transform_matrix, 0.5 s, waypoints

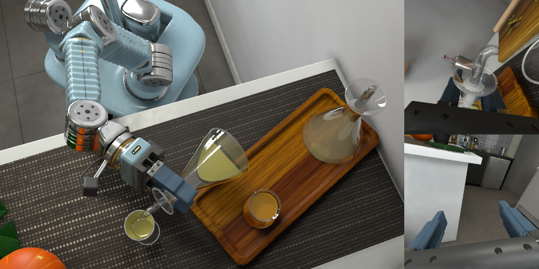R 317 -255 931, 88 43 -19, 47 -80 37, 94. L 453 549 1119, 14 99 -2, 22 -5 -97, 34. Camera 554 634 1788, -30 -16 -94, -47 88 0
right matrix: -0.003 0.468 0.884 0.317 0.412 -0.805 0.427 -0.255 0.911 0.365 -0.190 0.931; gripper: 0.094
left matrix: 0.964 0.224 0.143 0.453 -0.134 -0.053 0.990 0.549 0.230 -0.973 -0.021 1.119; gripper: 0.034

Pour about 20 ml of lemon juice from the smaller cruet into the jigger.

right matrix: -0.004 0.468 0.884 0.317 0.412 -0.805 0.427 -0.255 0.911 0.366 -0.190 0.931
left matrix: 0.925 0.351 0.143 0.452 -0.115 -0.101 0.988 0.550 0.361 -0.931 -0.053 1.116; gripper: 0.024
